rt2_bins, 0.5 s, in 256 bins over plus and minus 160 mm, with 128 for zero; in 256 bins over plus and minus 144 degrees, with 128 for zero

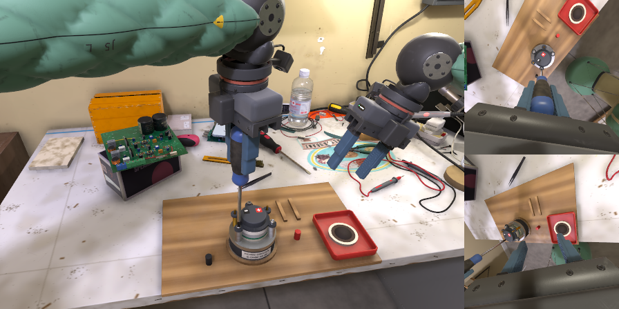R 627 -363 923, 15 39 -91, -33 -84 -42, 60. L 668 -150 990, 1 0 -100, -100 -3 -1, 29. Camera 342 65 1261, 71 -43 -56, -52 -86 1

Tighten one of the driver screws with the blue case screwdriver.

0 128 128 128 128 128 128 116 128 128 128 128 128 74 255
